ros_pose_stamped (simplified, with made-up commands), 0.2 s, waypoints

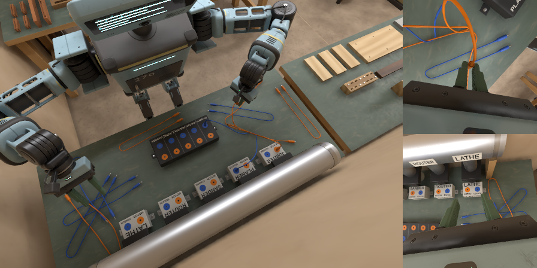R 528 -355 290, 61 10 -78, 16 -99 0, 46. L 368 296 143, -2 -4 -100, -96 -28 3, 11. Base. Camera 725 -95 935, -34 19 -92, 45 89 2
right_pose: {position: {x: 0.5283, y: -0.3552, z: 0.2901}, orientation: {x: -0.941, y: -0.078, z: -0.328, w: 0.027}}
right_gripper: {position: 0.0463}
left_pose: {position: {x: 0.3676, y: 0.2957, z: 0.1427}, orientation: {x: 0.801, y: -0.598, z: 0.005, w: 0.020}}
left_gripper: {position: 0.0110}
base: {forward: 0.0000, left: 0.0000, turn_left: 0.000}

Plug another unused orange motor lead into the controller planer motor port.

right_pose: {position: {x: 0.5284, y: -0.3553, z: 0.2901}, orientation: {x: -0.941, y: -0.078, z: -0.328, w: 0.027}}
left_pose: {position: {x: 0.3893, y: 0.2307, z: 0.1542}, orientation: {x: 0.790, y: -0.597, z: 0.107, w: 0.095}}
left_gripper: {position: 0.0000}
